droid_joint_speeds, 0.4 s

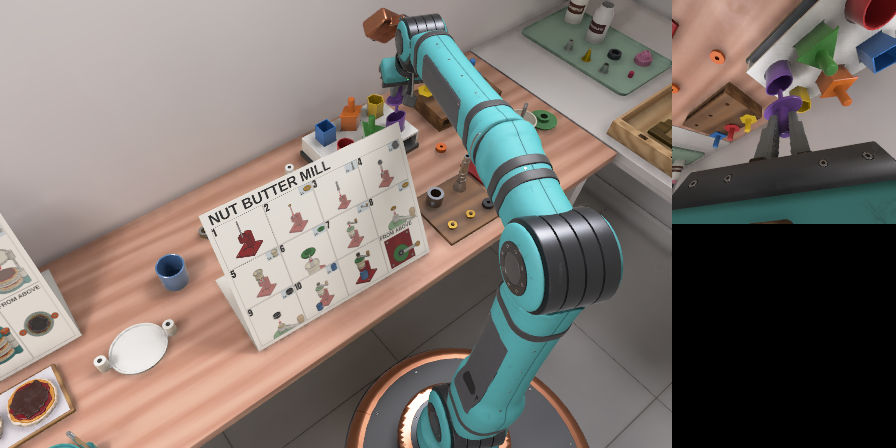R joints 34 -5 105 0 54 1, 591 -359 182, 36 -25 -90, 58 82 0, 14. Base. Camera -11 463 1006, 42 -43 -80, -72 -70 0

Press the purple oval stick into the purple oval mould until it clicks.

[0.00, 0.01, 0.07, 0.00, -0.08, 0.00, 0.91, 0.000, 0.000, 0.000]
